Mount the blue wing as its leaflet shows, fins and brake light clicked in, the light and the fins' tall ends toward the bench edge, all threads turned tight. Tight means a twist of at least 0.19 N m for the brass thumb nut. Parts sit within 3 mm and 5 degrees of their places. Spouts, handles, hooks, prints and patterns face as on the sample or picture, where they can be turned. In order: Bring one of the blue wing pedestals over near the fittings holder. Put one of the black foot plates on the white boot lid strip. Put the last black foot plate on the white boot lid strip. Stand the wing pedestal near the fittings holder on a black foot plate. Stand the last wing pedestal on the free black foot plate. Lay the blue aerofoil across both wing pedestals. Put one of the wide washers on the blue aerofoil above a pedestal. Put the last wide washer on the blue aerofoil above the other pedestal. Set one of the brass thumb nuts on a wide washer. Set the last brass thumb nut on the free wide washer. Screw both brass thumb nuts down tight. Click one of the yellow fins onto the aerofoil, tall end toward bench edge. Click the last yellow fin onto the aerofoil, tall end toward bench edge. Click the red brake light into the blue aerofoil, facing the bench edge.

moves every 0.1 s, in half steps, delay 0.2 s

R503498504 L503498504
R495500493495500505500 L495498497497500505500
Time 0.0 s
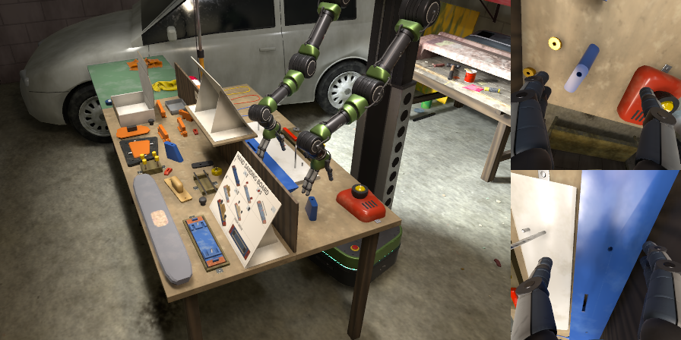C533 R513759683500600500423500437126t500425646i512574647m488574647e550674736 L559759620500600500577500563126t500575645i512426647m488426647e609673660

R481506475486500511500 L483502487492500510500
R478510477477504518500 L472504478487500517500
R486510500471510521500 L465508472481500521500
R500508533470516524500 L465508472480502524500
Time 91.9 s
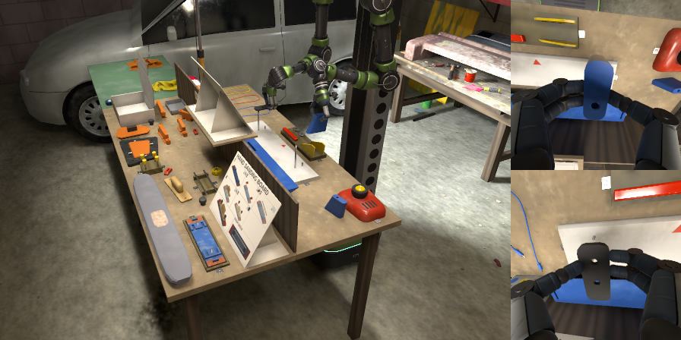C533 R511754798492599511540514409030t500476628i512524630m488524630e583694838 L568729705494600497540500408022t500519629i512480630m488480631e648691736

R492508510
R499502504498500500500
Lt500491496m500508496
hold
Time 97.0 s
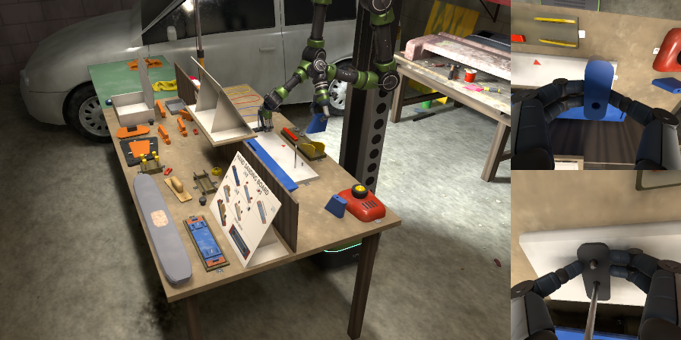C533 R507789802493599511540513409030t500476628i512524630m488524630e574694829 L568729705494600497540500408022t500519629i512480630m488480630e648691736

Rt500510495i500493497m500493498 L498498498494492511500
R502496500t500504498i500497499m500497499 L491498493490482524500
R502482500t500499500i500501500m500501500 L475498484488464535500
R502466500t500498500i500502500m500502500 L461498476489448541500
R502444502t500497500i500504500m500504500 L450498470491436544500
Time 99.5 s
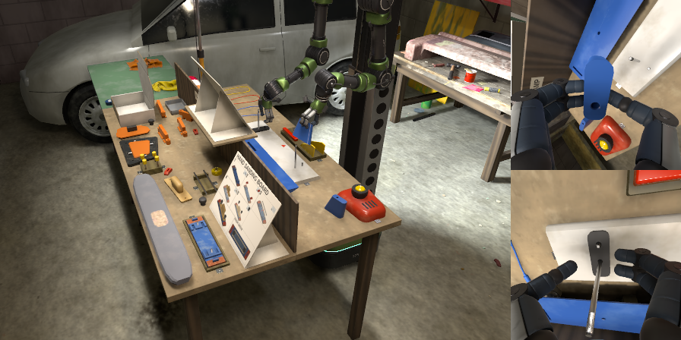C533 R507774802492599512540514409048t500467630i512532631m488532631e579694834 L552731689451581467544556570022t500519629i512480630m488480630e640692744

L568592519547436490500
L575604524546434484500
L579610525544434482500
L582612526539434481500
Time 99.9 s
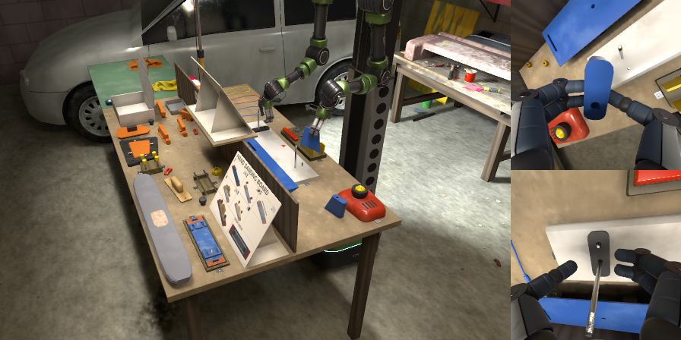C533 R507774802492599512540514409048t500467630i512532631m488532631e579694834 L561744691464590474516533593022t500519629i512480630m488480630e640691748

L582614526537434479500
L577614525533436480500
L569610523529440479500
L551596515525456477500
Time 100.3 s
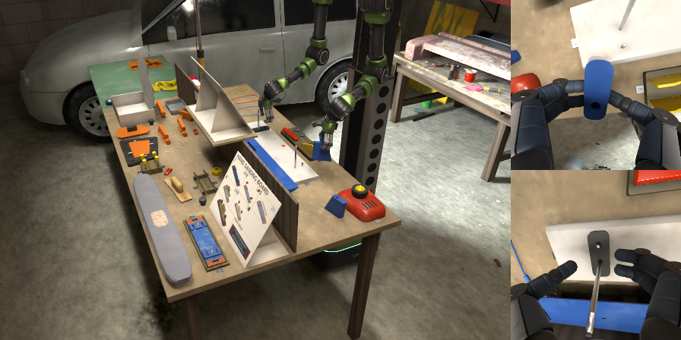C533 R507774802492599512540514409048t500467630i512532631m488532631e579694834 L574762695482597486483511598022t500519629i512480630m488480630e639691753

L530576509522472476500
L515548504515488481500
hold
hold
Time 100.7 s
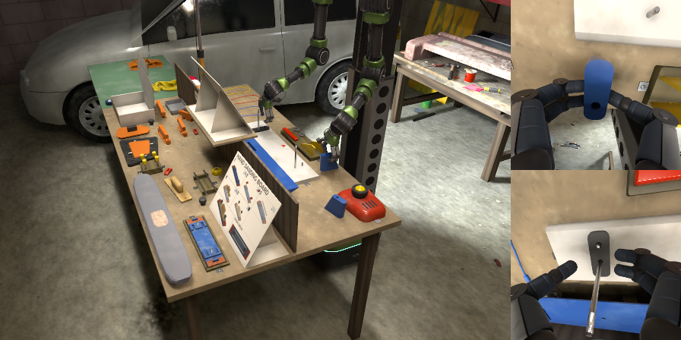C533 R507774802492599511540514409048t500467630i512532631m488532631e579694834 L582778698497600497461501592022t500519629i512480630m488480630e636691752

hold
hold
R513494480496494503500
R523490455495486507500
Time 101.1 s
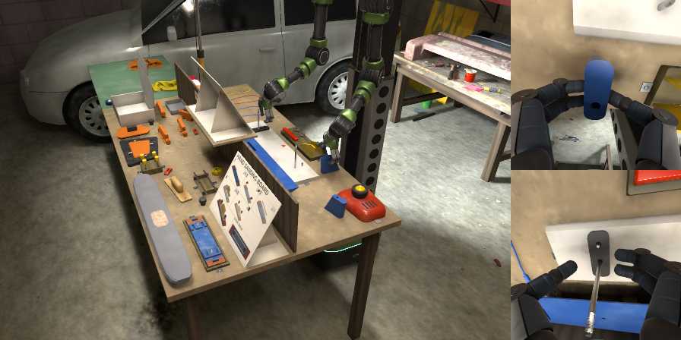C533 R507774802492599512540514409048t500467630i512532631m488532631e579694834 L583780698500600499460501592022t500519629i512480630m488480630e634692749

R538484424490474510500
R548478400486466513500
R557474385484462513500
R562474378482460513500
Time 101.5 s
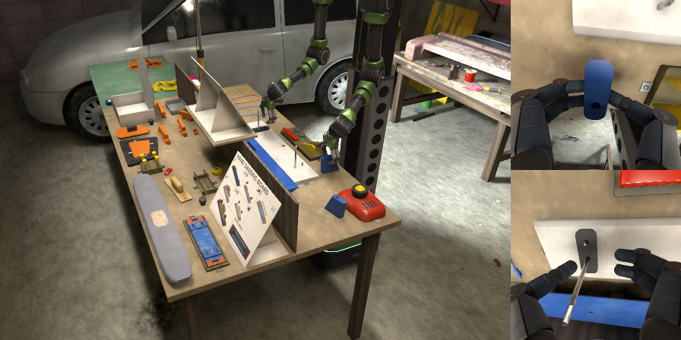C533 R510773794488599508547513412048t500467630i512532631m488532631e580694835 L583780698500600499460501592022t500519629i512480630m488480630e634692749

R563474373480458512500
R561472374478458512500
R561472372477456510500
R561472372477458510500
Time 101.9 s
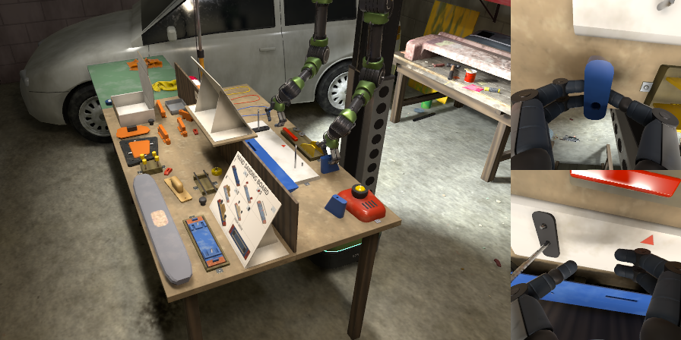C533 R519769774480598495564509424048t500467630i512532631m488532631e581694837 L583780698500600499460501592022t500519629i512480630m488480630e634692749

R561472372477458508500
R561474374477458506500
R559482372476458504500
R553496371476460504500
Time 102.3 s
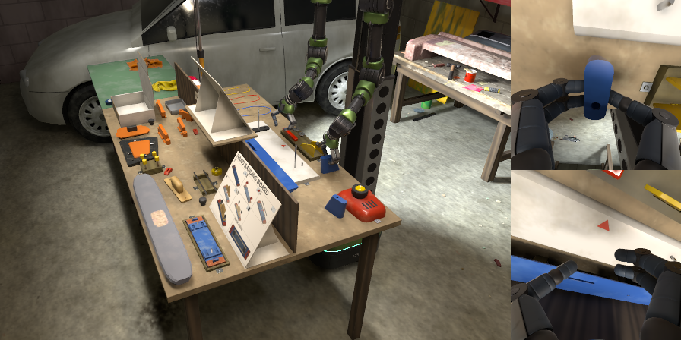C533 R529764753478595479580505440048t500467630i512532631m488532631e580694836 L583780698500600499460501592022t500519629i512480630m488480630e634692749

R539524375480464503500
R527554384484472503500
R510584403490480500500
R497600423
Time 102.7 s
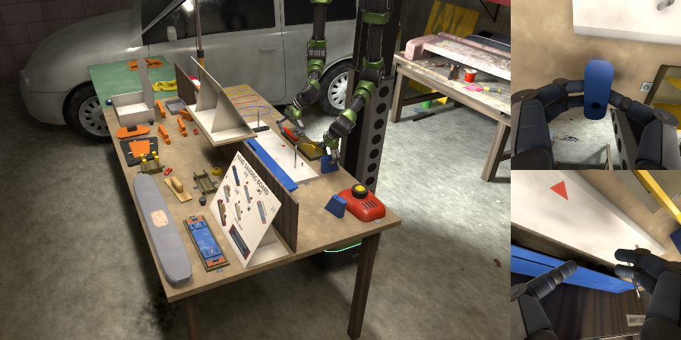C533 R536765732481591464591502458048t500467630i512532631m488532631e578694829 L583780698500600499460501592022t500519629i512480630m488480630e634692749

R490592445
R490574463
R493546481498500500500
hold
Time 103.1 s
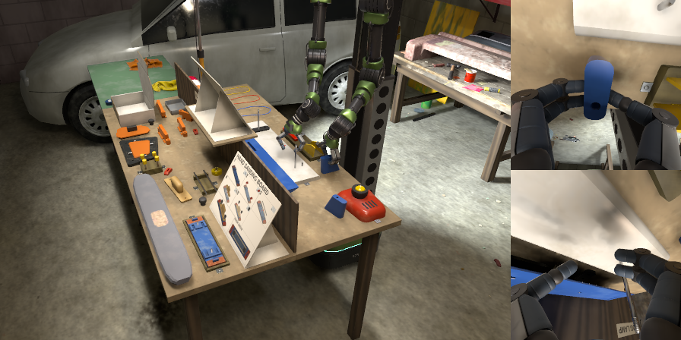C533 R536780719484590460593500464048t500467630i512532631m488532631e575692813 L583780697500600499460501592022t500519629i512480630m488480630e634692749

hold
hold
hold
hold
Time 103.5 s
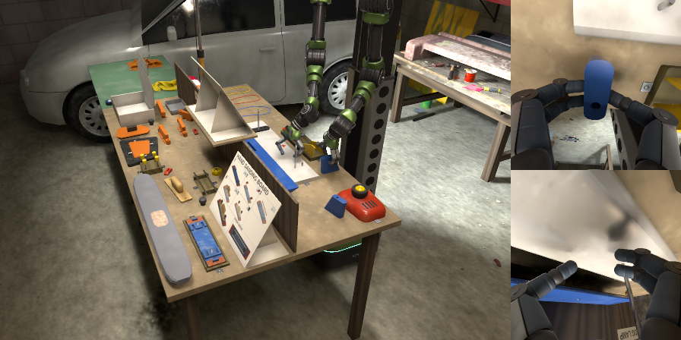C533 R535784717484590459593500464048t500467630i512532631m488532631e574690807 L583780698500600499460501592022t500519629i512480630m488480630e634692749

L500500502
R502498502 L500504502
L502506502
L502508502
L503508504
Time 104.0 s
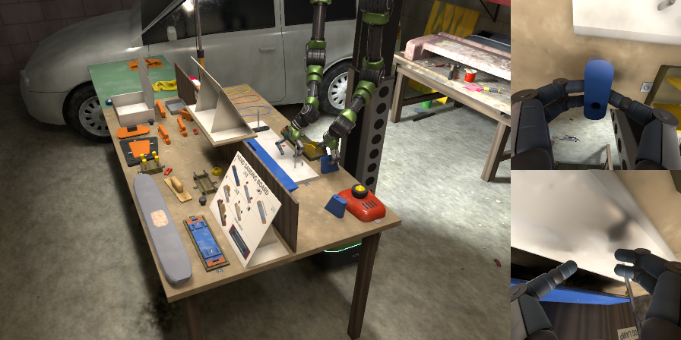C533 R535784717484590459593500464048t500467630i512532631m488532631e574690807 L583780698500600499460501592022t500519629i512480630m488480630e634692749

L503508504
L503506504
L500498502
L500496502
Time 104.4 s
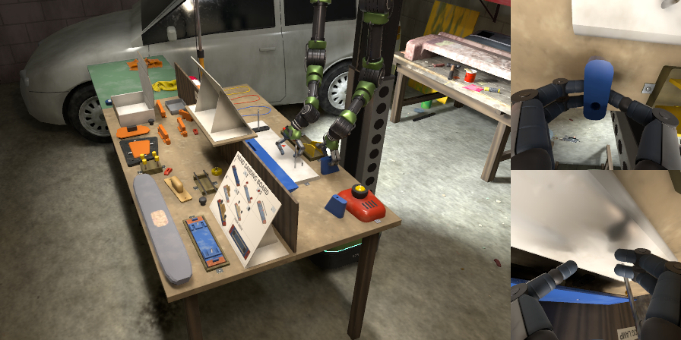C533 R535784717484590459593500464048t500467630i512532631m488532631e574690807 L583782698500600499460501592022t500519629i512480630m488480630e634692748

hold
hold
hold
hold
Lt500494497i500504499m500505498
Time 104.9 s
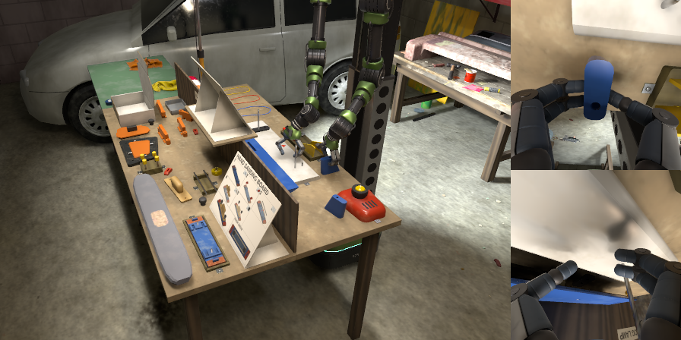C533 R535784717484590459593500464048t500467630i512532631m488532631e574690807 L583782697500600499460501592022t500519629i512480630m488480630e634692748

Lt500499500i500501500m500501500
Lt500501500i500499500m500499500
Lt500503500i500498500m500498500
Lt500504499i500497499m500497499
Lt500507500i500494500m500494500
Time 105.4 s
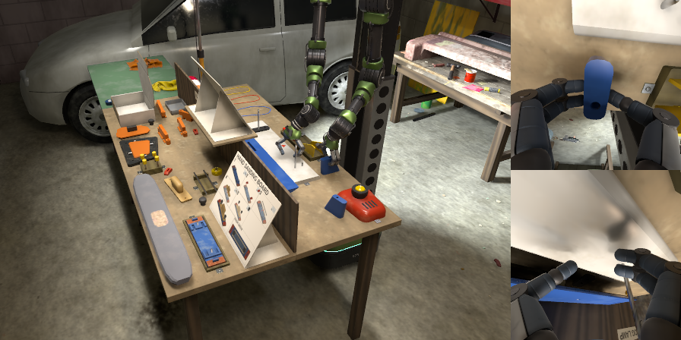C533 R535784717484590459593500464048t500467630i512532631m488532631e574690807 L583781697500600499460501592025t500521630i512479631m488479631e634692748

Lt500510500i500491500m500491500
Lt500508500i500493500m500493500
hold
hold
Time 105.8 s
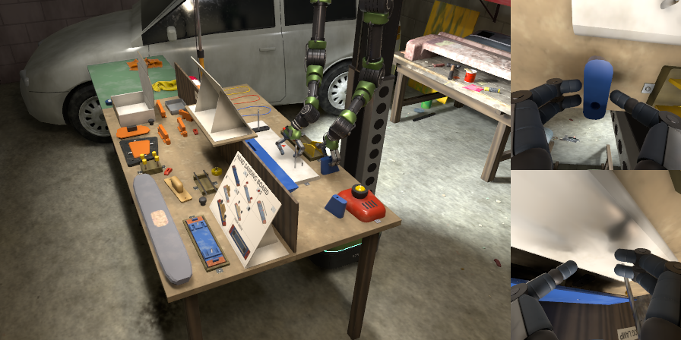C533 R535784717484590459593500464048t500467630i512532631m488532631e574690807 L583781698500600499460501592039t500529630i512472631m488472630e634692748

L502490502m500499500
L502472502
L497452496498500502500t500506507i500493507m500493507
L485432484491504506500t500512515i500485516m500485516
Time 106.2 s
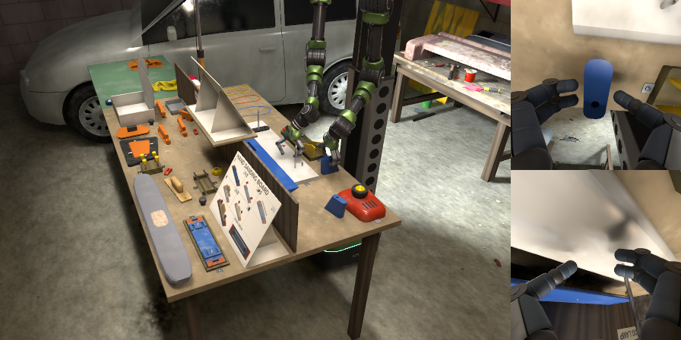C533 R535784717484590459593500464048t500467630i512532631m488532631e574690807 L583781698500600499460501592045t500532629i512470630m488470630e634692749

L470426467483510509500t500519515i500479515m500479515
L454432445472514515500t500524510i500479509m500479509
L441444429465518518500t500528503i500476503m500476503
L435454420461520521500t500521501i500482501m500482501
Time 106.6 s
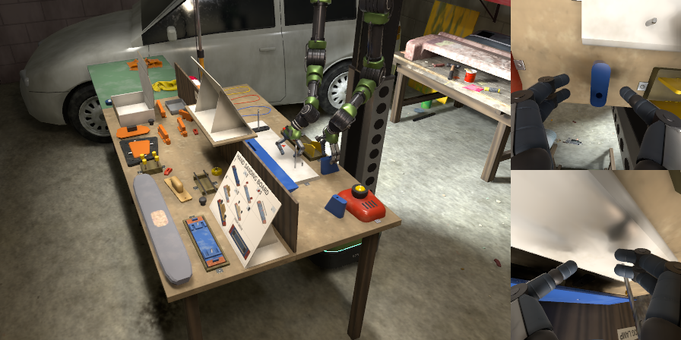C533 R535784717484590459593500464048t500467630i512532631m488532631e574690807 L580771694497600494463504593078t500547644i512452645m488452645e635692750

L433460418459522523500t500513500i500487500m500487500
L438464423462522525500t500507499i500492499m500492499
L444468433462522527500t500504500
L454476443462520527500m500497500
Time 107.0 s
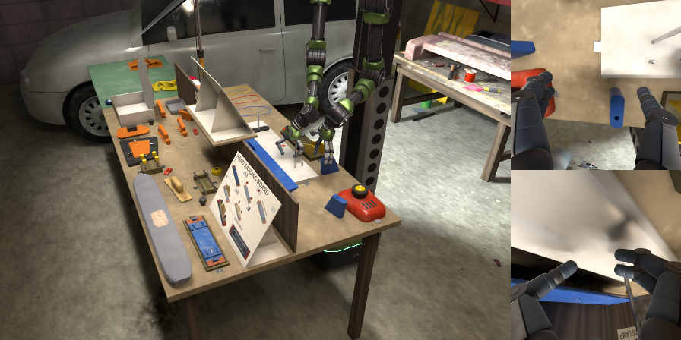C533 R535784717484590459593500464048t500467630i512532631m488532631e574690807 L569764681483595475471520594125t500572646i512430647m488430647e634692748

L464484457462520529500t500501500
L472494468462520529500i500499500
L480500477465522530500
L483504483465522532500
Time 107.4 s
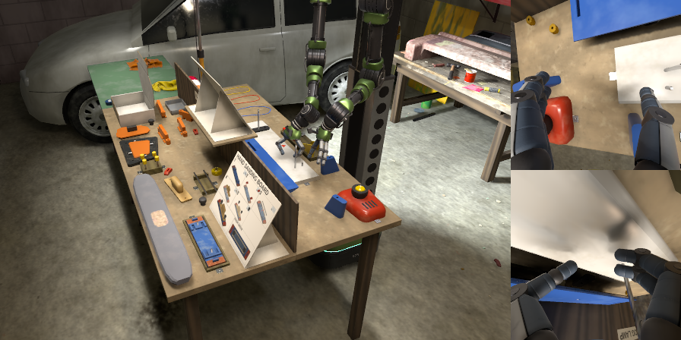C533 R535784717484590459593500464048t500467630i512532631m488532631e574690807 L561760671466585459478535591126t500575646i512427646m488426646e634693747

L485506484465520532500
L485506484467520534500
L487506484467520534500
L487506484470522536500
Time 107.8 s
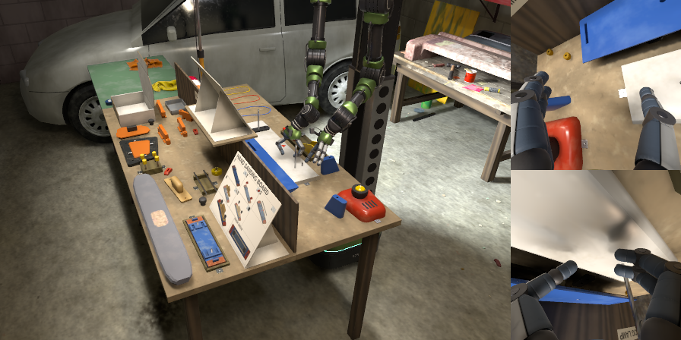C533 R535784717484590459593500464048t500467630i512532631m488532631e574690807 L557760668447568450481548585126t500575645i512426646m488426647e635692751

L487506484470522536500
L485506484472520537500
L481510485472520537500
L473516484474520537500
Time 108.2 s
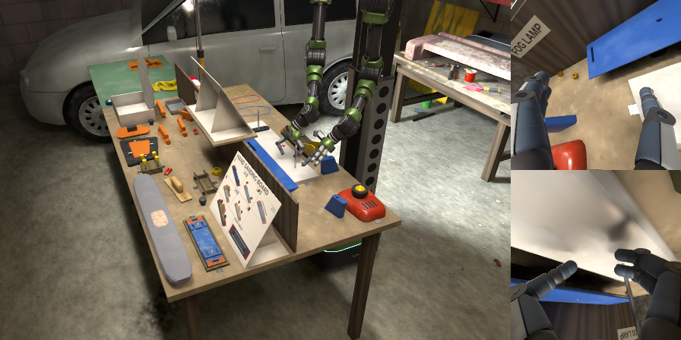C533 R535784717484590459593500464048t500467630i512532631m488532631e574690807 L554761665429547448480558579126t500575645i512426646m488426647e633692752

L461526488477518532500
L446536495
L436542505492506512500
L431542512
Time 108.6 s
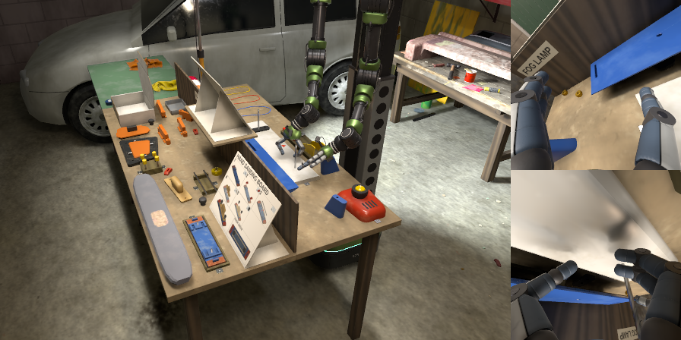C533 R535784717484590459593500464048t500467630i512532631m488532631e574690807 L549764662417525451476564573126t500575645i512426646m488426647e629693746

L434536516
L438530517
L440524516
L440522516
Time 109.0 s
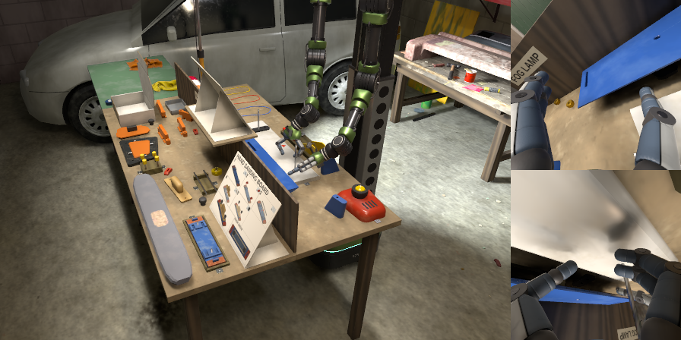C533 R535784717484590459593500464048t500467630i512532631m488532631e574690807 L538770663415521451475565572126t500575645i512426646m488426647e626694737

L440522516
L440522515
L444520516
L450514515
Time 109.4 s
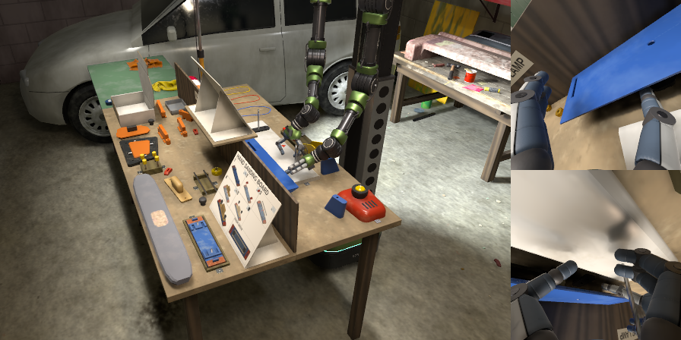C533 R535784717484590459593500464048t500467630i512532631m488532631e574690807 L529774665415521451475565572126t500575645i512426646m488426647e622694731

L458510515
L464508516
L470504515
L482502511
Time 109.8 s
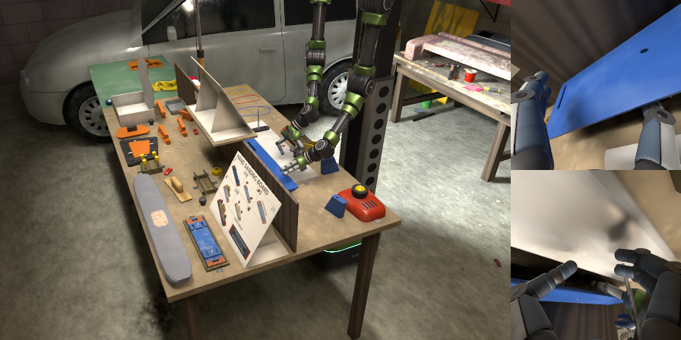C533 R535784717484590459593500464048t500467630i512532631m488532631e574690807 L520777668415521451475565572126t500575645i512426646m488426647e617694726

hold
hold
hold
hold
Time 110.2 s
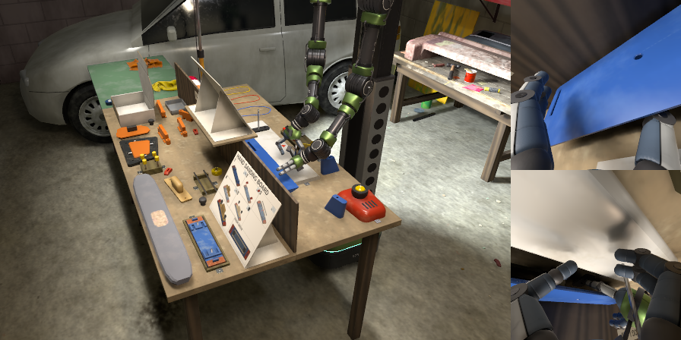C533 R535784717484590459593500464048t500467630i512532631m488532631e574690807 L517778669415521451475565572126t500575645i512426646m488426647e615693725

L500502502
L500508500
L500510500
L500510502
hold
L502506502
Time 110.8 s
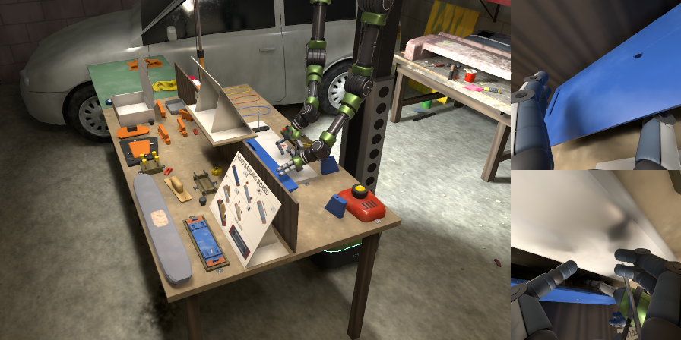C533 R535784717484590459593500464048t500467630i512532631m488532631e574690807 L517779669415521451475565572126t500574646i512426646m488426647e613693724

L507504491499500496500t500504498
L510502478501500492500
L519502468501500492500t500505498
L524502463501500492500t500505498
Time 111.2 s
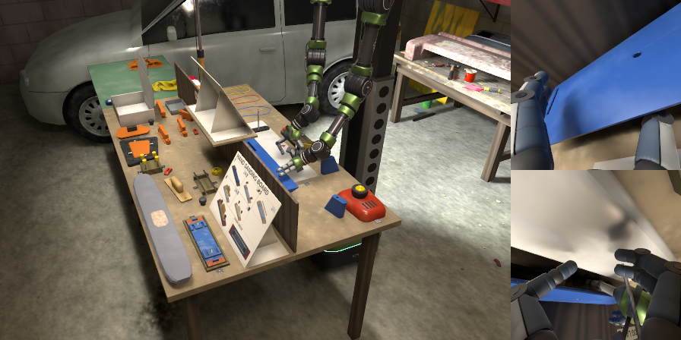C533 R535784717484590459593500464048t500467630i512532631m488532631e574690807 L517779669415522452475564573126t500572647i512426646m488426647e612693723

L526502461501500492500t500505498
L526504461501500492500t500505498
L526504461501500492500
L526504461501500492500
